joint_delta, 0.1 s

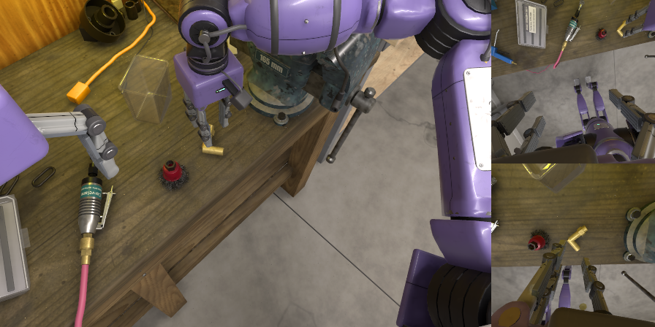R joints 139 77 -101 98 -69 83 -119, 604 -202 1019, -1 0 -100, -25 -97 0, 38. L joints 164 69 -88 92 -49 111 -116, 478 101 1301, 0 0 -100, 0 -100 0, 128. Torso joints 370. Camera 294 60 1592, 30 -37 -88, -71 -70 5

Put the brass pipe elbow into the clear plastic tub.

R465481487478478460481500 L500500500501501500500500
